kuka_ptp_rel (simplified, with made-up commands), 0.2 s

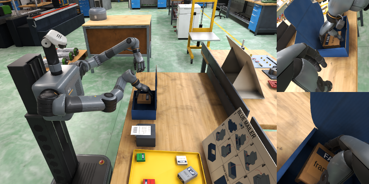R joints 83 -2 -80 73 42 -85 95, 533 250 64, 0 -1 -100, 100 0 0, 96, tips 17 -14 121, 29 107 123, 6 102 125, -18 102 121. L joints 9 75 20 98 105 -99 -37, 467 463 194, -12 0 -99, -59 80 8, 34, tips 17 -22 124, 26 -72 125, 6 -72 125, -15 -73 121. Torso joints 571. Base. Camera 591 -912 843, -7 84 -53, 100 7 -4

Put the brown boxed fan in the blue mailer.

R: PTP_REL {A1 1.62, A2 -0.19, A3 -5.17, A4 -1.13, A5 2.70, A6 4.00, A7 3.11}
R: GRIP(86.1)
L: PTP_REL {A1 0.09, A2 0.06, A3 0.00, A4 -0.04, A5 0.06, A6 -0.06, A7 0.05}
L: GRIP(34.5)
SET_torso({t1 -0.8})
